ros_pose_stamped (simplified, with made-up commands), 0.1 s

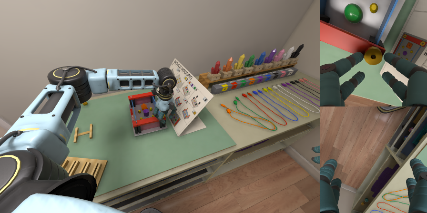R 431 -340 274, 0 0 -100, 24 97 0, 112, tips 19 -66 131, 19 66 131, -19 66 131, -19 -66 131. L 502 199 118, 0 0 -100, 92 -39 0, 32, tips 18 24 132, 19 -24 131, -19 -23 131, -19 23 131. Base. Head 27 45. Camera 126 36 602, 63 32 -71, 45 -89 0
right_pose: {position: {x: 0.4314, y: -0.3400, z: 0.2737}, orientation: {x: -0.122, y: -0.993, z: -0.001, w: 0.001}}
right_gripper: {position: 0.1117}
right_thumb: {thumb_x: 0.0186, thumb_y: -0.0659, thumb_z: 0.1311}
right_index: {index_x: 0.0186, index_y: 0.0657, index_z: 0.1312}
right_middle: {middle_x: -0.0186, middle_y: 0.0657, middle_z: 0.1312}
right_ring: {ring_x: -0.0186, ring_y: -0.0657, ring_z: 0.1312}
left_pose: {position: {x: 0.5018, y: 0.1990, z: 0.1176}, orientation: {x: 0.834, y: 0.552, z: 0.000, w: 0.001}}
left_gripper: {position: 0.0317}
left_thumb: {thumb_x: 0.0184, thumb_y: 0.0238, thumb_z: 0.1315}
left_index: {index_x: 0.0186, index_y: -0.0241, index_z: 0.1313}
left_middle: {middle_x: -0.0186, middle_y: -0.0229, middle_z: 0.1308}
left_ring: {ring_x: -0.0186, ring_y: 0.0230, ring_z: 0.1310}
base: {forward: 0.0000, left: 0.0000, turn_left: 0.000}
head: {pan: 0.466, tilt: 0.786}

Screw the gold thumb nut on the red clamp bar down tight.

right_pose: {position: {x: 0.4313, y: -0.3398, z: 0.2738}, orientation: {x: -0.122, y: -0.993, z: -0.001, w: 0.002}}
left_pose: {position: {x: 0.5083, y: 0.1968, z: 0.1171}, orientation: {x: 0.717, y: 0.697, z: 0.000, w: 0.000}}
left_gripper: {position: 0.0314}
left_thumb: {thumb_x: 0.0184, thumb_y: 0.0238, thumb_z: 0.1316}
left_index: {index_x: 0.0186, index_y: -0.0242, index_z: 0.1312}
left_middle: {middle_x: -0.0186, middle_y: -0.0233, middle_z: 0.1308}
left_ring: {ring_x: -0.0186, ring_y: 0.0233, ring_z: 0.1311}
base: {forward: 0.0001, left: -0.0001, turn_left: 0.000}
